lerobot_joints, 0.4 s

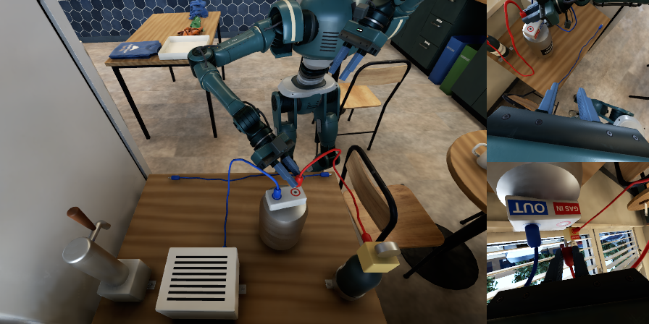R joints 49 79 -59 97 -74 19 -27, 573 -380 1029, 81 39 -43, -43 90 0, 18. L joints 133 2 -106 95 -46 48 -2, 353 -167 1180, 6 -48 -88, -99 -13 0, 36. Torso joints 434. Base. Camera 873 -592 1487, -65 16 -74, 28 96 -4
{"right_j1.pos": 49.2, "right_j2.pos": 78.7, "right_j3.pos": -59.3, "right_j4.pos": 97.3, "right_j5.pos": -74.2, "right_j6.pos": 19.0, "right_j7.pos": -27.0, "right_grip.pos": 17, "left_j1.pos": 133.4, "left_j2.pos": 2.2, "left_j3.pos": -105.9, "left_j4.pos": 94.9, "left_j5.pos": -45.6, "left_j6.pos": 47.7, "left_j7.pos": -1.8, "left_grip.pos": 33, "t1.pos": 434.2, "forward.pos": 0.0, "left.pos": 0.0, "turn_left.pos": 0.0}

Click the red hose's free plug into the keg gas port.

{"right_j1.pos": 45.1, "right_j2.pos": 78.5, "right_j3.pos": -58.5, "right_j4.pos": 97.4, "right_j5.pos": -69.1, "right_j6.pos": 14.8, "right_j7.pos": -33.5, "right_grip.pos": 0, "left_j1.pos": 133.4, "left_j2.pos": 2.3, "left_j3.pos": -105.9, "left_j4.pos": 94.9, "left_j5.pos": -45.6, "left_j6.pos": 47.7, "left_j7.pos": -1.8, "left_grip.pos": 33, "t1.pos": 434.2, "forward.pos": 0.0, "left.pos": 0.1, "turn_left.pos": 0.0}
